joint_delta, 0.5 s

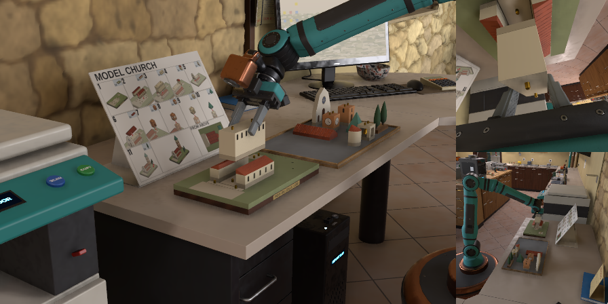R joints 11 1 114 51 57 -94, 716 22 149, 39 59 -71, -83 55 0, 46. Camera 693 1395 535, 4 -95 -31, -100 -4 -1

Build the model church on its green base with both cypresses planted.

R498504508509491489488
